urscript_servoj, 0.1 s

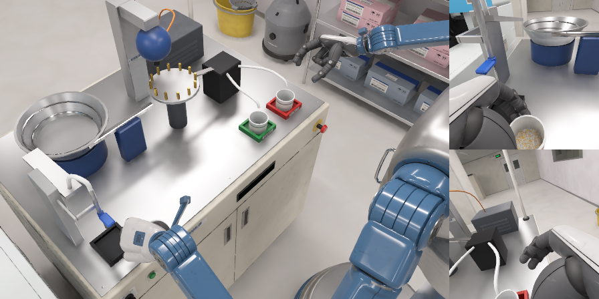R joints 32 81 -46 130 41 -32 106, 652 -276 163, 26 73 -63, 94 -34 -1, 92, tips 22 10 177, 34 123 178, 9 123 178, -14 57 94, -30 56 84. L joints -11 41 31 123 52 -79 43, 582 528 82, 21 -43 -88, -86 -50 4, 61, tips 22 -25 176, 34 -107 178, 9 -107 178, -14 -61 80, -31 -59 73. Torso joints 425. Camera 34 822 1134, 45 -47 -76, -73 -69 0
servoj([0.5645, 1.4201, -0.7958, 2.2755, 0.7142, -0.5561, 1.8446]) # right
rq_move(83) # right
set_thumb([0.022, 0.010, 0.177]) # right
set_index([0.034, 0.123, 0.178]) # right
set_middle([0.009, 0.123, 0.178]) # right
set_ring([-0.014, 0.057, 0.094]) # right
set_little([-0.030, 0.056, 0.084]) # right
servoj([-0.1928, 0.7175, 0.5388, 2.1486, 0.9002, -1.3834, 0.7493]) # left
rq_move(140) # left
set_thumb([0.022, -0.025, 0.176]) # left
set_index([0.034, -0.107, 0.178]) # left
set_middle([0.009, -0.107, 0.178]) # left
set_ring([-0.014, -0.061, 0.080]) # left
set_little([-0.031, -0.059, 0.073]) # left
set_torso([0.425])

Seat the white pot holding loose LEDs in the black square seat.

servoj([0.5661, 1.4178, -0.7966, 2.2743, 0.7162, -0.5586, 1.8417]) # right
set_thumb([0.022, 0.009, 0.177]) # right
set_little([-0.030, 0.056, 0.085]) # right
servoj([-0.2295, 0.7399, 0.6266, 2.0520, 0.9886, -1.3650, 0.6313]) # left
rq_move(168) # left
set_thumb([0.023, -0.037, 0.175]) # left
set_index([0.033, -0.101, 0.177]) # left
set_middle([0.009, -0.101, 0.176]) # left
set_ring([-0.014, -0.062, 0.079]) # left
